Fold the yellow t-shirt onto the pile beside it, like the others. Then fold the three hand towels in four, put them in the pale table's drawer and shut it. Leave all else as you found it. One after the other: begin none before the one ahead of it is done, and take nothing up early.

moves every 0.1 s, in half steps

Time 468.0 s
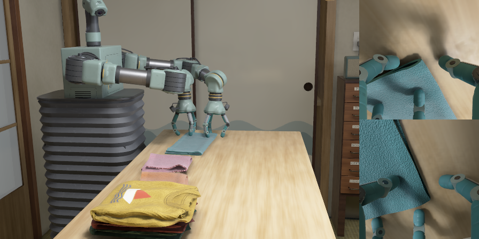C511 R505610730504599490463511592062t500461647i534520647m466520646e491544667 L534610722493599492597505478062t500539647i534481646m466480647e510543790

R499502498
Ri499500500 Lt500499500m501500500
R499500498t500504499i494497499m505497499 L495502498t500495499i494503499m506504498
R498500496t500503500i497498500m503498500 L494502496498500501500t500490497i488507497m513508496
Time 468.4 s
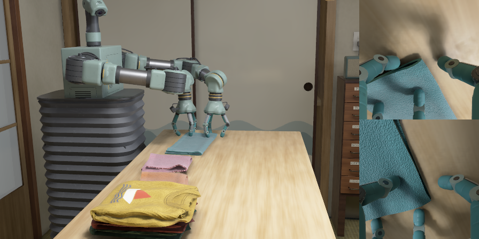C511 R505610730504599490463511592060t500462646i533519647m467519646e491544667 L534610722493599492597505478060t500537647i533481646m467481646e510542791

R499500494t500504499i495497498m505497499 Lt500483495i479512493m522513493
R499498494499500498500t500511498i487492496m513493497 L494500496t500478492i473516488m528516488
R499498494497500499500t500501500i499499500m501500500 L494500496498500501500t500483495i480511491m521512491
Rt500508498i490494497m510494497 Lt500509505i510494506m491495506
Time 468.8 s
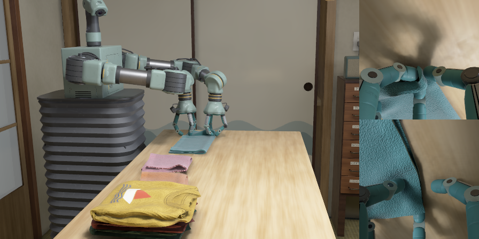C511 R505610729505599489463512592043t500469645i524514645m475515645e491544667 L533611722492599491597505478009t500515640i510496638m490495639e510543791

R498500496497500499500t500516495i482490492m518489492 L494500496497500503500t500517508i520487510m481488509
R499500494497500499500t500521493i476486488m524486488 L496500495t500514506i519487509m481488508
Rt500517494i481489491m519489491 L493502494t500506502i507495503m485491505
R501500493497500499500t500508498i492496498m508496498 L493506494499500503500t500501501i501499501m492495503
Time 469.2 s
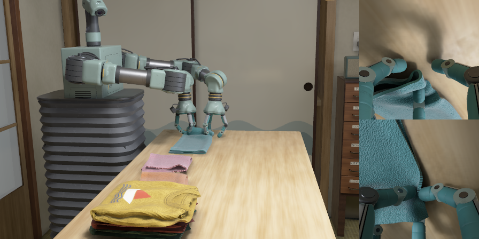C511 R505611729505599488463513592005t500486640i508503638m492504638e491544667 L533610721491599490597506478044t500528647i525486646m472483648e510543791

R502500495497500497500t500501502i498500502m502499502 L493506494497500503500t500522501i489506497m512507497
R502500495t500500502i500501502m500501502 L493504494t500502497i463521487m541524485
R499500494497500497500t500499502i501501503m499501503 L494502496497500503500t500491494i457525478m548528476
R499500494495500498500t500501501i501501502m499501502 L496502495497500503500t500488495i469518483m534520481
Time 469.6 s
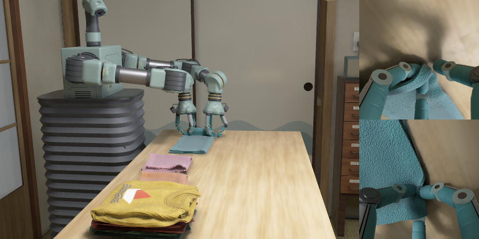C511 R506611728507599486463516592009t500484644i509505642m490505642e491543668 L532610720489599489597508477014t500526643i508503644m490502645e510544791

R499502494t500499501i502502502m498502502 L498500496497500503500t500493498i474510486m529511484
R498500495495500498500t500498502i505503503m495503503 L498502496495500502500t500502501i478504491m524505490
R498502495495500498500t500496503i507504504m494504504 L498502496495500504500t500502501i478503491
R498500495495500498500t500498502i504502503m497502503 L496504495495500504500t500498500i475505488m527506487
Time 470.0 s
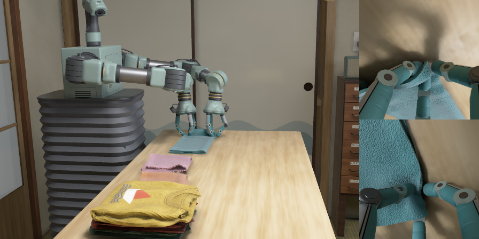C511 R506611727508598482463519591017t500483646i514508645m486508645e492542669 L532610720488598486597509477016t500528643i509505646m490504647e509545792

R499502494495500498500t500502500i496498499m504498499 L495504494495500504500t500496499i473506486m528507485
R501502493495500498500t500508496i489493494m511493494 L495504494495500504500t500493498i470507483m531508482
R501502493492500497500t500514493i481489489m518489489 L495504494495500504500t500491497i468507480m533508479
R500498496t500516492i481489487m519488487 L495504494495500504500t500488496i466509477m535510475
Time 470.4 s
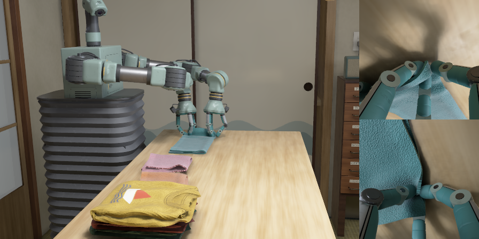C511 R506611726509597479464523590005t500487644i508504643m492504643e492541670 L532609720485597483597511477015t500526644i509506647m490505648e509545792

R498498496t500517491i479489485m520489485 L496502495t500486495i464510474m538511472
Rt500517490i479489484m521488484 Lt500486494i464510473m538511471
R497500497i479488484
hold
R497502499
hold
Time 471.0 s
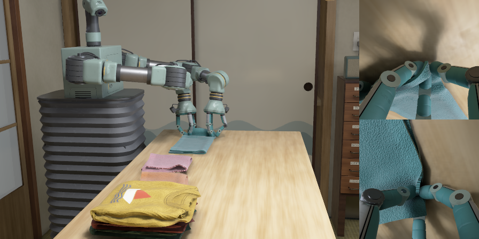C511 R506611726509597478464524590004t500488643i508504643m492505643e492541671 L531609719484597482597511477014t500524643i508506647m490505648e509546793

hold
Lt500487494
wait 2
R497494497 L497500497
R497488497 L496494495
R496478495 L496486495
R496468495 L497480493
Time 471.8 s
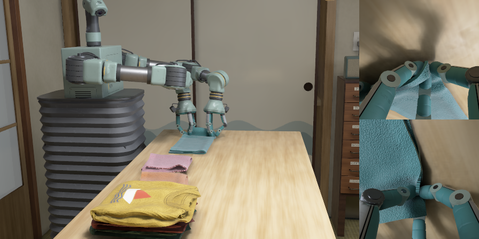C511 R506610726509597478464524590004t500488643i508504643m492504643e492540671 L531609719484597482597512477014t500524643i508506647m490505648e509545793

R495460494 L499470492
R495456494502500499500 L498464490504500500500t500493498i469507480m533508479
R493454490505500498500 L497458488506500499500t500500501i477503488m525504487
R492454486508500499500 L497456484508500499500i477502488m524504487
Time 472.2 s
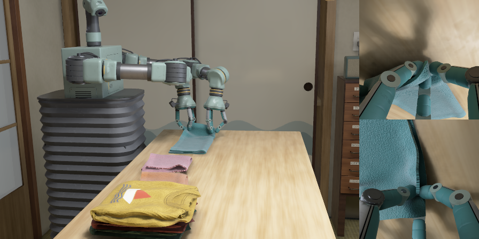C511 R506604725510597479464523590003t500488643i508504643m492504643e492535669 L531604718484597484597512477014t500524644i509505648m490504649e510542791

R492454482510500498500 L496456482510500498500i477503488
R491456480510500498500 L496456477510500498500
R489460476514500498500 L496458476514500496500
R490462474518500496500 L495460474518500496500
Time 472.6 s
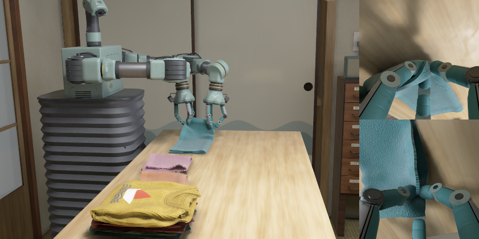C511 R505597722511598485464519591003t500488643i508504643m492504643e492532662 L531597715485598489597512478015t500525644i509505648m490504649e511536786

R489464470520500495500 L493460470522500495500t500495498i474505485m527506484
R490464467522500495500 L493464466522500495500t500493497i471507482m530508481
R490466467520500495500 L491466467522500495500t500491496i468508479m533509478
R489470470520500495500 L493470470519500494500t500489496i466510476m535511475
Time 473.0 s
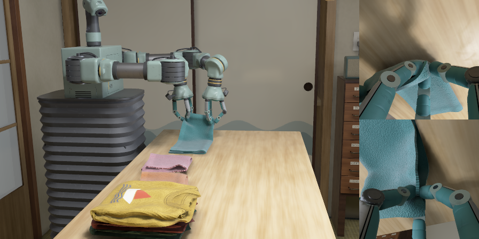C511 R504592718514599495464510593003t500488643i508504643m492504643e490532650 L530592711487599499597512479014t500524644i509505648m490504649e512529776

R489476476516500497500 L494474476515500495500t500488494i464511472m537512471
R493482484513500499500 L496480482512500497500t500487495i462512471m538513470
R494488492
Lt500488495
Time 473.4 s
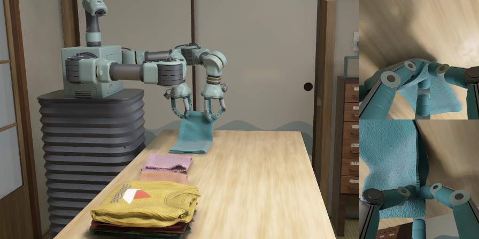C511 R503588714516599504465501594003t500489643i508504643m493504643e488533643 L529588707490599509597512480012t500522643i509505649m491503649e511524768

hold
hold
hold
R496498495500500500500 L498498496501500497500
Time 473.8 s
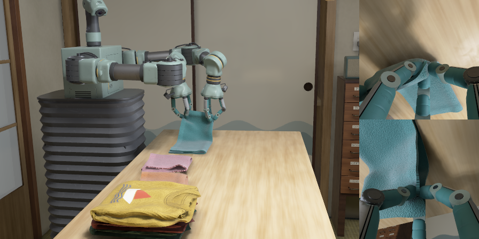C511 R503588714515599505465501593003t500489643i508504643m493504643e488533642 L529588707489599509597512480011t500522643i509504649m491503649e511524768

R495500489502500499500 L497498488
R493502479504500500500 L495500478504500498500
R491502471506500499500 L493500470506500499500
R491502465506500499500 L491500467508500499500
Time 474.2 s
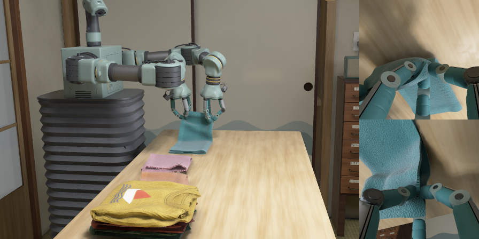C511 R502588711516598507465499594003t500489643i508504643m493504643e487535639 L529588704490599512597512481012t500522643i509505649m491503649e511524764

R492502462508500499500 L492500464507500497500
R492504464508500499500 L491500465507500497500
R491504465508500499500 L491500465507500497500
R491504465506500499500 L491500465508500499500
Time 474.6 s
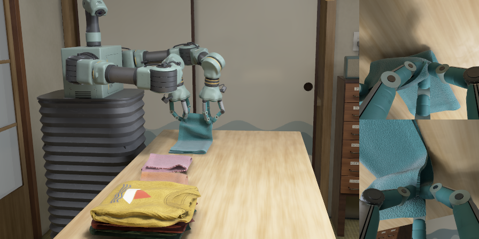C511 R501589705517598512465495593003t500489643i508504643m493505643e483537630 L527589698491598516598512481012t500522643i509505649m491504649e509523756

R491502465506500499500 L491500465508500499500t500494498i468508479m532510478
R492502464509500500500 L489500466508500499500t500501500i476504487m525505486
R493502466509500500500 L489500466507500497500m524505487
R493502470 L490500474505500498500i476504487
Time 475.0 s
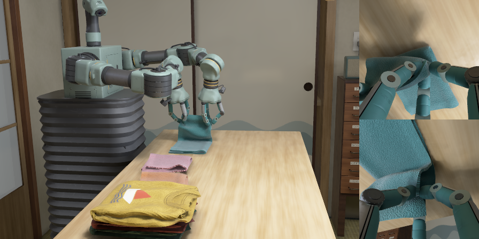C511 R500590699517597516465490593003t500489643i508504643m493505643e479540622 L526589692492598521598512482014t500524644i509505649m490503649e507522747

R495500478504500500500 L493500479504500498500
R497498488502500499500
hold
hold
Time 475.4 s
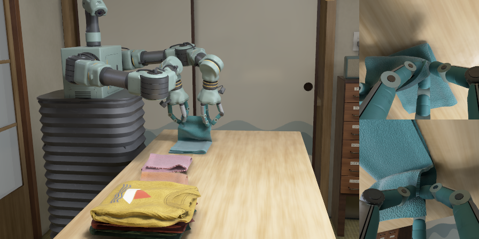C511 R500590697517597518464489593003t500489643i508504643m493505643e476541619 L526589690493597522598511482014t500524644i509505649m490503649e505523743

hold
hold
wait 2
R498498505 L497496503
L498496505
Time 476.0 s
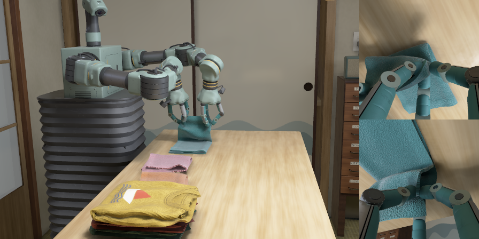C511 R500590697517597518465489593003t500489643i508504643m493505643e476541619 L526589690493597522598511482014t500524644i509505649m490503649e505523743

hold
hold
L497498503
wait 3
R500498504 L498498505
R499498507 L499498507 B500498500
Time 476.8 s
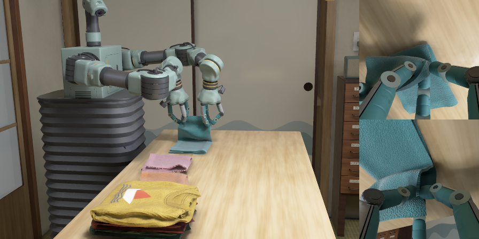C511 R500590697517597518465489593003t500489643i508504643m493505643e476541619 L526589690493597522598511482014t500524644i509505649m490503649e506523743

R500498511 L500496511 B500496500
R501496513 L499496513 B500494500
R502496514 L500496515502500499500 B499494500
R502496519 L502498519 B499492500
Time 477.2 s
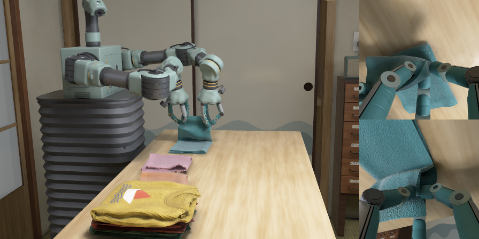C511 R500590697517597518465489593003t500489643i508504643m493505643e477541619 L526589690493597522598511482014t500524644i509505649m490504649e506522743

R503498525 L502498523 B499491500
R503498527 L503496527 B500489500
R506498528 L504498529 B499488500
R505498531 L506498532 B499487500
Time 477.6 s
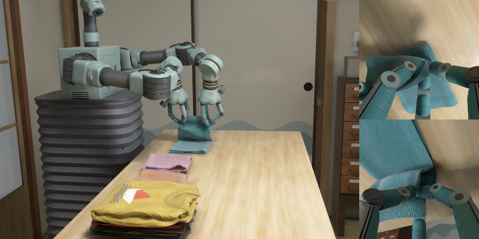C511 R500590697517597518464489593003t500489643i508504643m493505643e478541618 L525589690493597522598511482014t500524644i509505649m490504649e506522742

R506498532 L507498534 B499486500
R506496537 L506496537 B499485500
R507498539 L507496539 B499484500
R507498541 L507498541 B499484500
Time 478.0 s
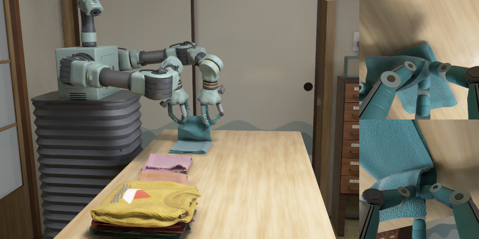C511 R500590697517597518464489593003t500489643i508504643m493505643e480541618 L525589690493597523598511482014t500524644i509505649m490504649e506521742

R507498541 L508496542 B499483500
R508498542 L508498542 B499482500
R509496544 L509496544 B499482500
R508496542 L506498543 B499482500
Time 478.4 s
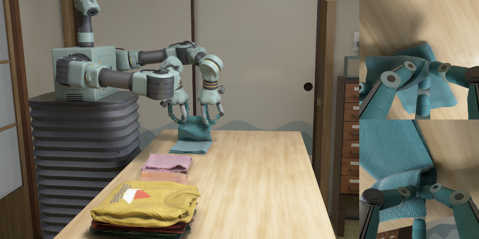C511 R500590697517597517464489593003t500489643i508504643m493505643e481541618 L525589690493597522598511482014t500524644i509505649m490503649e505521742

R509496544 L509498544 B498482500
R507498545 L507498545 B498481500
R507498545 L508496542 B499482500
R506498543 L506496543 B499482500
